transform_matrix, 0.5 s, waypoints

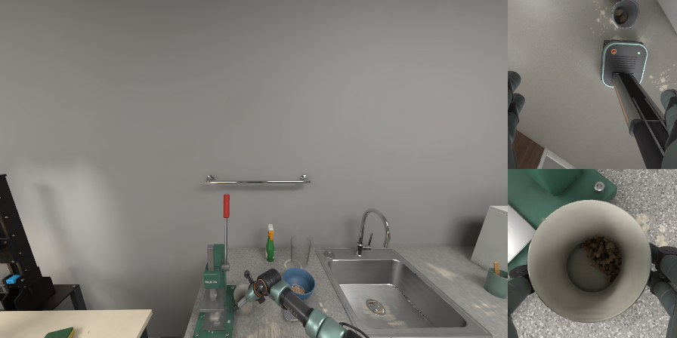R 575 -481 55, 57 0 -82, 0 -100 0, 85, tips 0 -54 145, 12 49 146, -12 47 147. L 314 326 480, 0 0 -100, 0 -100 0, 126, tips 0 75 145, 12 -74 147, -12 -74 147. Head -46 14. Camera 118 -67 804, 68 -70 -24, -72 -70 0
right matrix: 0.819 -0.002 0.573 0.575 -0.004 -1.000 0.001 -0.481 0.573 -0.003 -0.819 0.055; gripper: 0.085; thumb: 0.000 -0.054 0.145; index: 0.012 0.049 0.146; middle: -0.012 0.047 0.147
left matrix: 1.000 0.000 -0.001 0.314 0.000 -1.000 0.000 0.326 -0.001 0.000 -1.000 0.480; gripper: 0.126; thumb: 0.000 0.075 0.145; index: 0.012 -0.074 0.147; middle: -0.012 -0.074 0.147
head: -0.798 0.240

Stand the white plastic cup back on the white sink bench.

right matrix: 0.819 -0.003 0.573 0.566 -0.004 -1.000 0.001 -0.481 0.573 -0.003 -0.819 0.080; gripper: 0.107; thumb: 0.000 -0.063 0.145; index: 0.012 0.061 0.147; middle: -0.012 0.061 0.147
left matrix: 1.000 0.000 0.000 0.314 0.000 -1.000 0.000 0.326 0.000 0.000 -1.000 0.481
